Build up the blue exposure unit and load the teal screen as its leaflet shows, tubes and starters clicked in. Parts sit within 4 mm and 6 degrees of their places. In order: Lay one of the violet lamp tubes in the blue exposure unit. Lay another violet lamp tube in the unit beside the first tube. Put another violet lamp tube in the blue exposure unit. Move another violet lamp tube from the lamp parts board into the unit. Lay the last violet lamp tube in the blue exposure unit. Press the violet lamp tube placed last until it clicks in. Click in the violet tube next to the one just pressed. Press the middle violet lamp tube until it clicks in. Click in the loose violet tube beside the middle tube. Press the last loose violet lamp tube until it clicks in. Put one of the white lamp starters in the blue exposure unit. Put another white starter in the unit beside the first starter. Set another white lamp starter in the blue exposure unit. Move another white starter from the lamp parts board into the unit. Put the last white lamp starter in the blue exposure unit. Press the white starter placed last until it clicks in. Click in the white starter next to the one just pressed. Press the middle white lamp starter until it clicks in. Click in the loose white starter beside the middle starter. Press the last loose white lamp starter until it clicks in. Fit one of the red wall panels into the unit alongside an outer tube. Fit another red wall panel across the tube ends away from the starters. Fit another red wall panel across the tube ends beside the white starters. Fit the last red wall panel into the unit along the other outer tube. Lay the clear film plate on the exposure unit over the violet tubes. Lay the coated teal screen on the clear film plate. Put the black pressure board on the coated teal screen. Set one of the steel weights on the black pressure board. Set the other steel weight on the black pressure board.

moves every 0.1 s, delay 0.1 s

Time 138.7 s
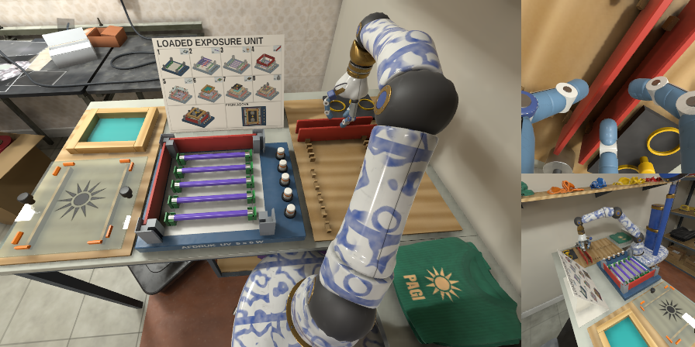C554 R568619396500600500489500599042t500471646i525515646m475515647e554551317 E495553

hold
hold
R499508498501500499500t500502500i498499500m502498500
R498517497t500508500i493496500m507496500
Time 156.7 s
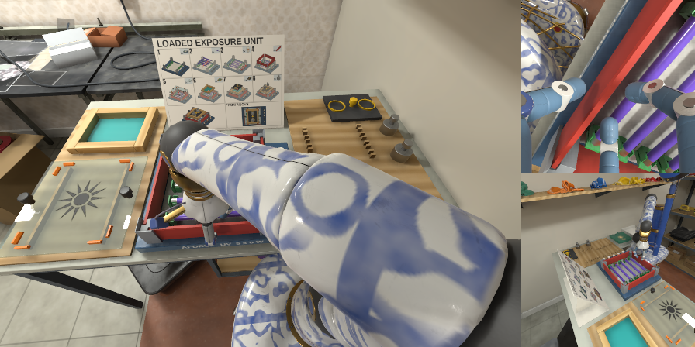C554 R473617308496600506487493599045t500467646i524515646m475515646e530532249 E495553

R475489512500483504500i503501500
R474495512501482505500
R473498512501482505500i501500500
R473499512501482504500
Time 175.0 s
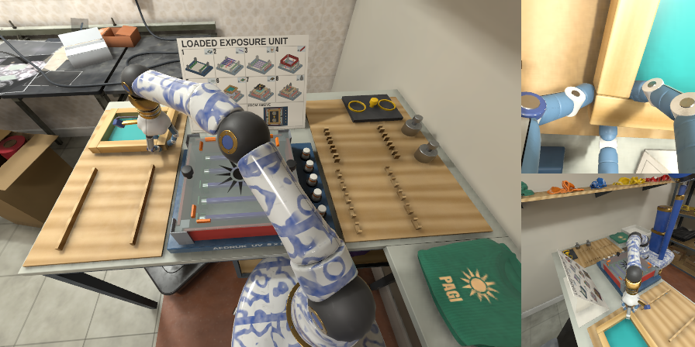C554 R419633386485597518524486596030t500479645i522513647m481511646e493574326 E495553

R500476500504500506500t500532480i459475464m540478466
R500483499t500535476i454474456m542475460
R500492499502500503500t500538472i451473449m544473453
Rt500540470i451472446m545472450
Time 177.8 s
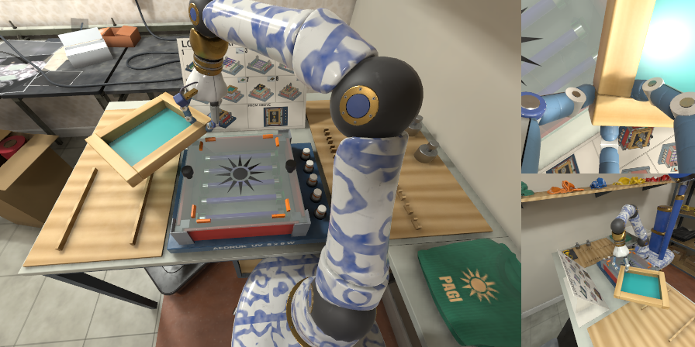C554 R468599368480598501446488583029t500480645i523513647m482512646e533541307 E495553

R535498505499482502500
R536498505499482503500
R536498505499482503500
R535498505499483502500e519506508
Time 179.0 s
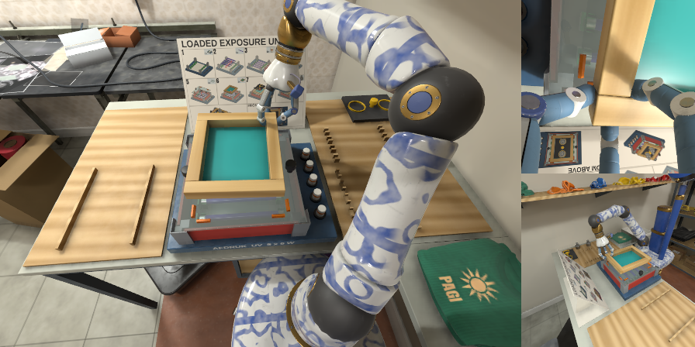C554 R510601373481597483405486528029t500480645i523513647m482512646e555546310 E495553

R504503500498498501500t501537474
R501500500t501537474
R500499500498500500500t501537473
Rt501537473
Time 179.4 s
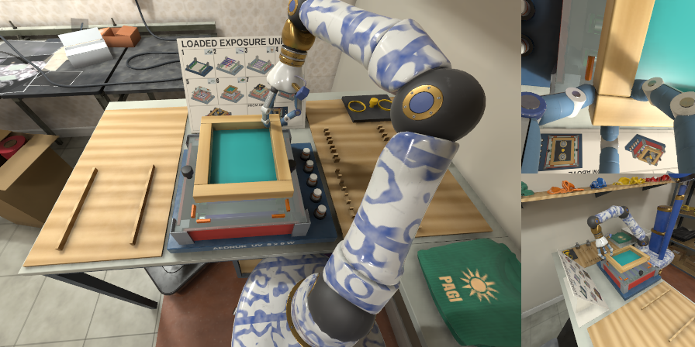C554 R511602373481596481404486525029t500480645i523513647m482512646e556547310 E495553

R500499500498500501500t501537474i451474442
Rt501537474
Rt501537474
R500499499t501537474
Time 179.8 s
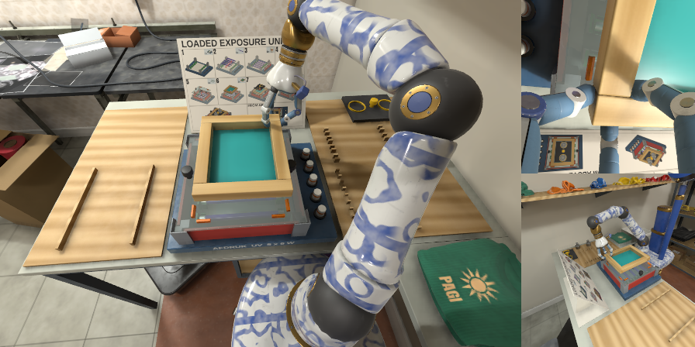C554 R511602373482596481404487525029t500480645i522513647m482512646e556547311 E495553

R499503497500501499500t502537475
R499506496502501497500t502537475m546473452
R498507496502500496500t502537475
R498508496502500496500t502537475
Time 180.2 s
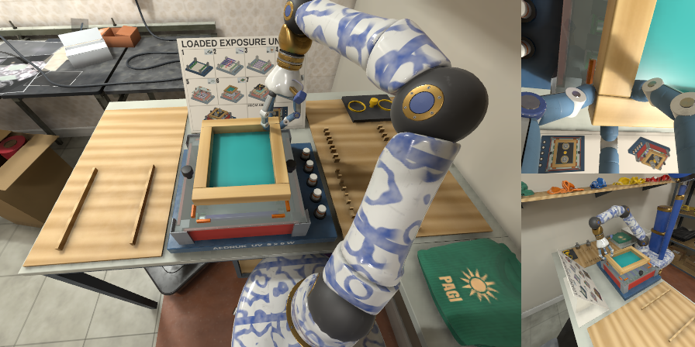C554 R511604372485598484404490526029t500480645i522513647m482512646e555546309 E495553

R499509497502500497500t502537475
R499508497502500498500t502537475
R496505495t502537475i451473441
R493503491t502537475
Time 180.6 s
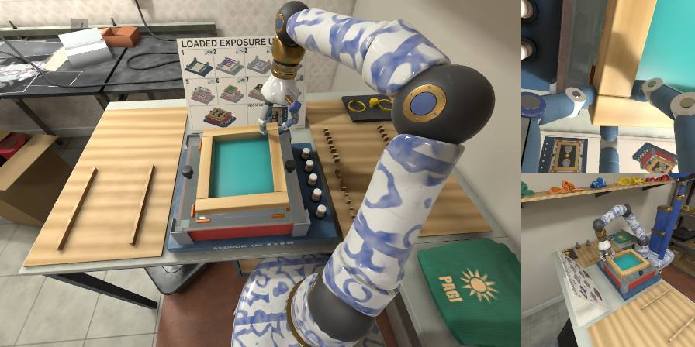C554 R510608371491599488403494525029t500480645i522513647m482512646e553544306 E495553

R495503493498501501500t502537475
R498504498497501502500t502537475
R500507501497500503500t502537475i451474441m545473452
R502508501498500503500t502537475
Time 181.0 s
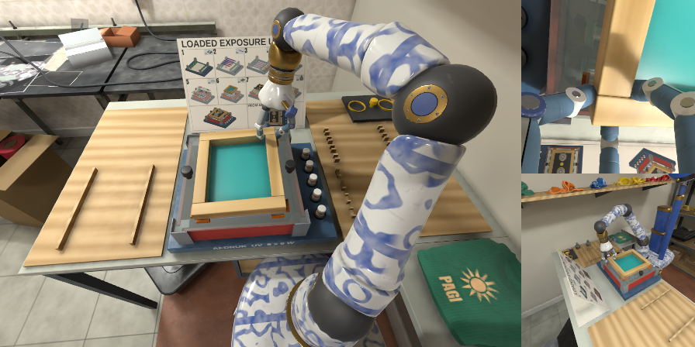C554 R508611369489598486404493526029t500480645i523513647m482512646e553543306 E495553

R502508501498500503500t502537475
R501507502497501502500t502536475
R501504501t502536475
R501501500499500501500t502536476m545473453
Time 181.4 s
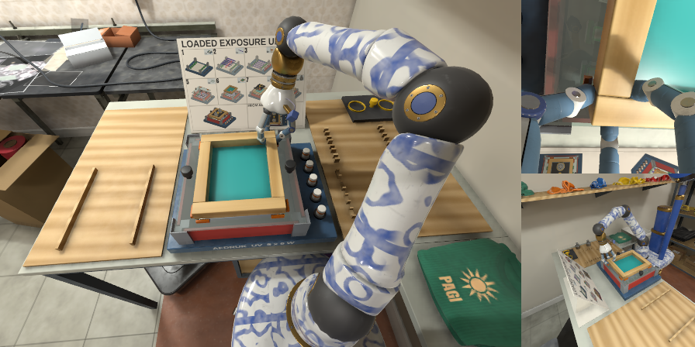C554 R509614369487598483404491526029t500480645i522513647m482512646e555545308 E495553

Rt502536476
Rt502536476
R500501500500500500500t501529484i456477460m538477468
Rt500510496i481490491m516491493
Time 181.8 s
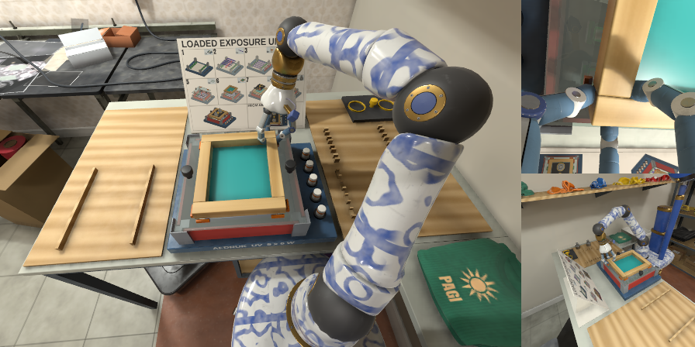C554 R509614369487598484404491525029t500480645i522513646m482512646e555545308 E495553

R500500501t500499500i500500501m500500501
Rt500499500i501500500m499500500
Rt500499500i500501500m498501500
Rt500498500i500501499
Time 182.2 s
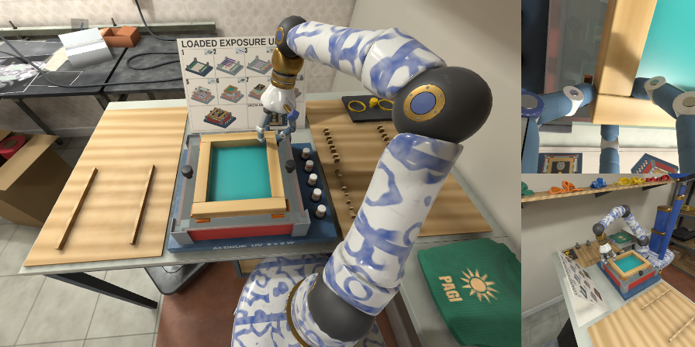C554 R509614369487598484404491525034t500478645i526515648m481513646e555545308 E495553

Rt500494500i503502499m493503500
R500499500t500491501m491504501
R501495500t500490502i503502499m490504501
R501488500t500496501i500500499m490503501
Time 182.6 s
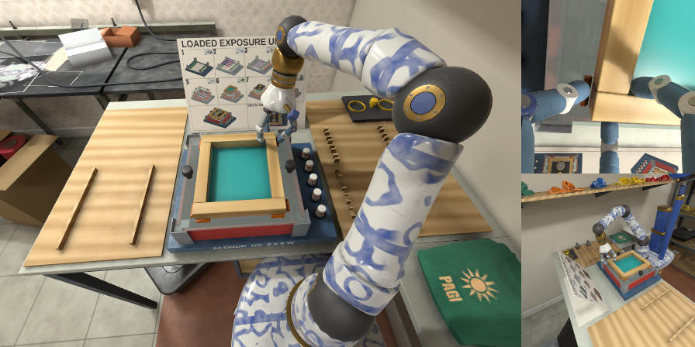C554 R509613369487598484404491525044t500471646i528516647m476515646e555545308 E495553

R500481500i499499500m497500500
R500477500m501499500
R500478500m503499500
R500487500
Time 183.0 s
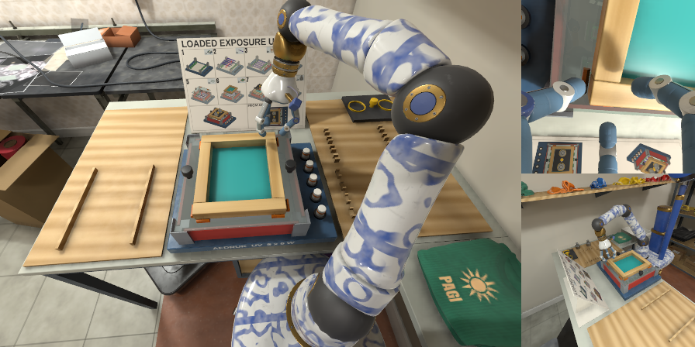C554 R509605369487598484404491526049t500469646i528516647m471516647e554544307 E495553

R500496500
hold
hold
B500496500
B499485500
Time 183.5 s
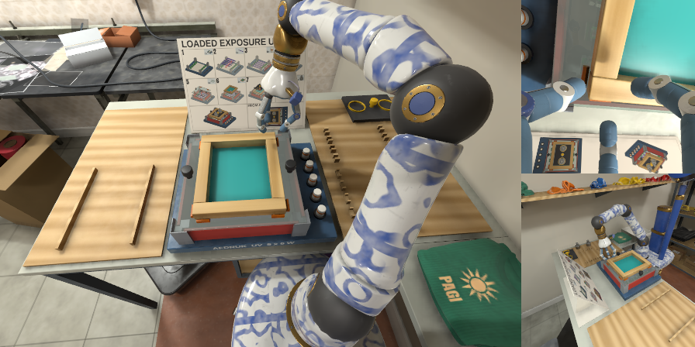C554 R509603369487598484404491526047t500469646i528516647m473516647e553544307 E495553

B499472500
B499462500
B499459499
B498464499
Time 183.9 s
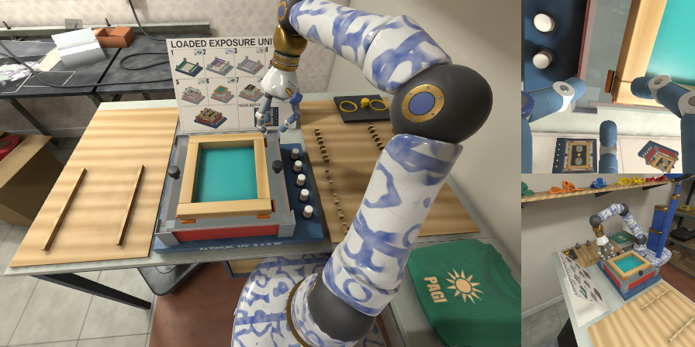C554 R509603369487598483404491526047t500469646i528516647m473516647e553544307 E495553

B499475500
B500489500
hold
hold
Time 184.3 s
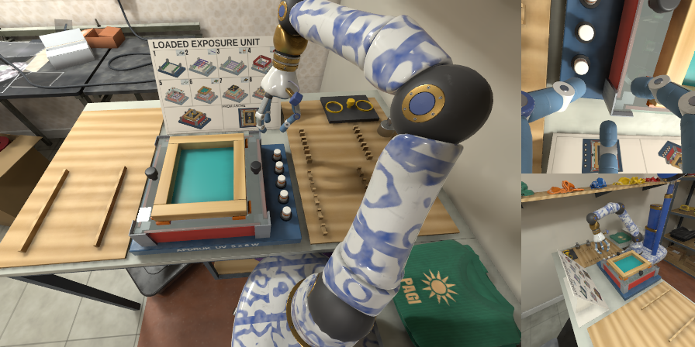C554 R509603369486598483404491526047t500469646i528516647m473516647e553544307 E495553

hold
hold
hold
R512503510502501499500t500498500i501501500m498501500
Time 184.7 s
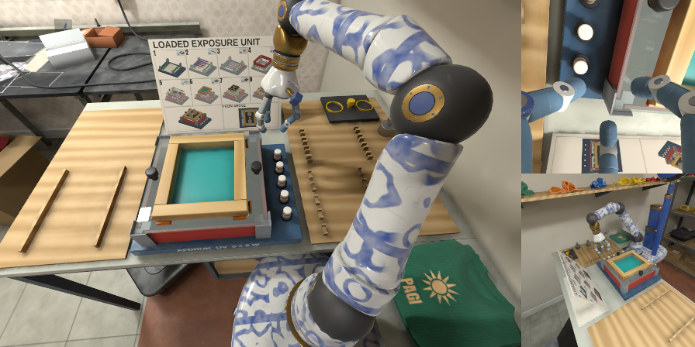C554 R509603369487598483404491526047t500469646i528516647m473516647e553544307 E495553

R525507521505503498500
R533510527507505498500
R536510530508505498500
R538511531508505498500
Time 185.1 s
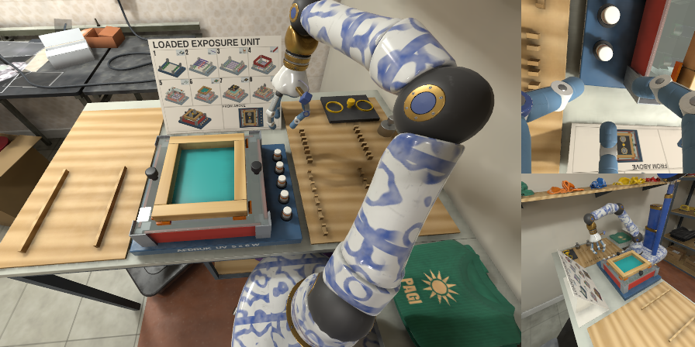C554 R519606377488599490405492529050t500467646i528517647m471517647e556545308 E495553

R538511532508505497500
R538511532508505497500
R539511532508505498500
R539511532509505498500
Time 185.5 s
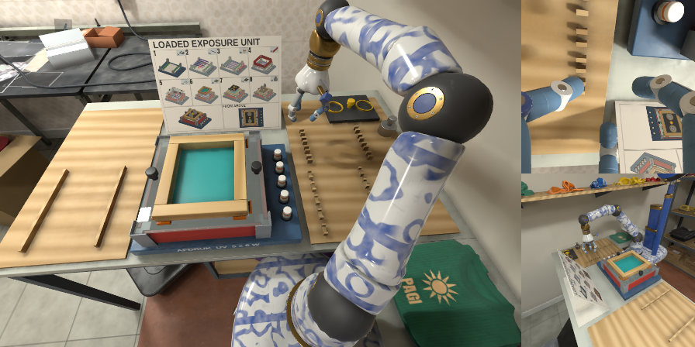C554 R535610391491600502407491534051t500467646i529517647m471517647e560549311 E495553

R538511533509505498500e514514510
R538511533509505498500
R539511532509505498500
R539511532509505498500
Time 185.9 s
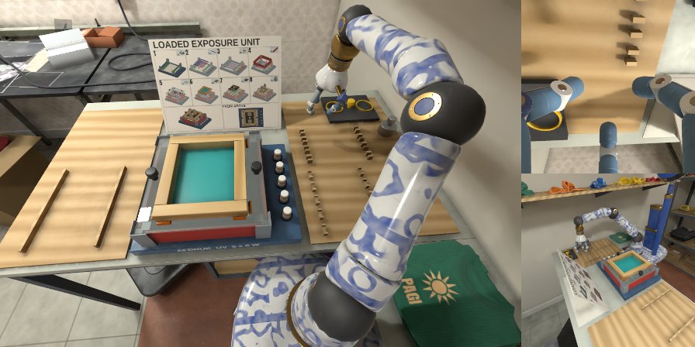C554 R552615405494599514409489540051t500467646i529517647m471517647e566555316 E495553

R539512533509505498500
R539512532509505499500
R539511532509505499500
R539511532509505499500
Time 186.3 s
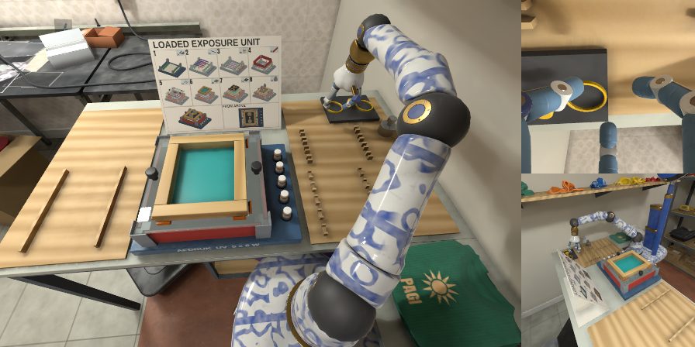C554 R570620419497597526411486544051t500467646i529517647m471517647e570564322 E495553

R538512532509505499500
R535510529508505499500
R528508524507504499500
R517505514
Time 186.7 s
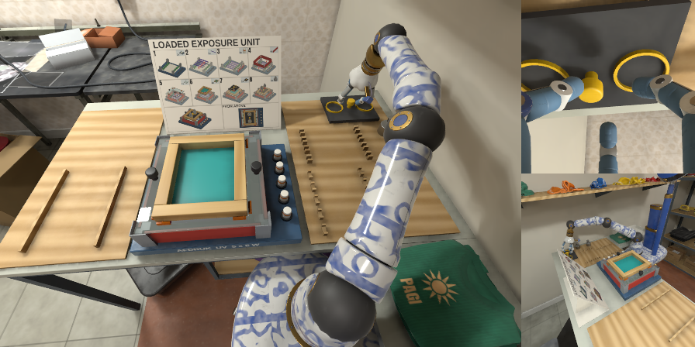C554 R586624433500593537414481548051t500467646i529517647m471517647e572576330 E495553

R505502505502501499500
hold
hold
R499506500500500499500t500503500i497498500m502498500
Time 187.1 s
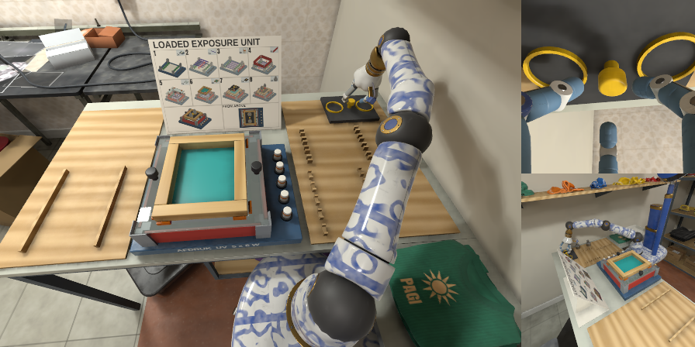C554 R590625436502591541415480549051t500467646i529517647m471517647e572580333 E495553

R497512498501500498500t500508500i493496500m507496500
R497514497501501497500t500512500i489494500m510494500
R498512497t500512500i489494500m511494500
R498508499500500499500t500512500i489494500m511494500
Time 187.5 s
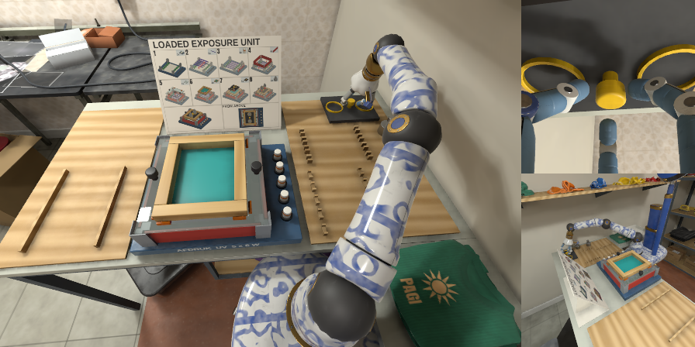C554 R590630436505591541415482549037t500474647i523513647m476514647e573577330 E495553

Rt500503498i494496497m505497497
Rt500515491i478486485m520488486
Rt500526482i466479470m533481472
Rt500529480i464479468m534481471
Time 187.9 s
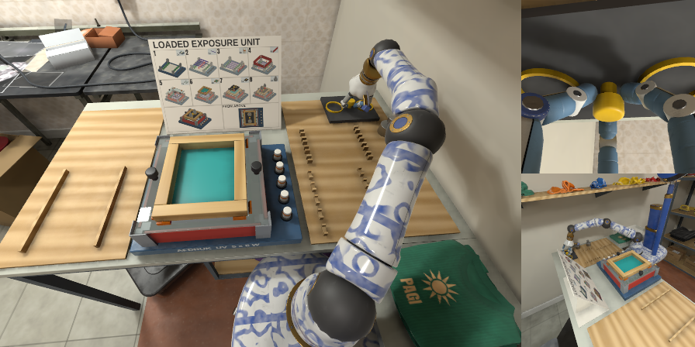C554 R589632435506591541415483549023t500480646i517510647m483509646e574577329 E495553

Rt500526483i469483473m530484476
Rt500524485
R500498500t500523486i469482473m529483476
R500495500
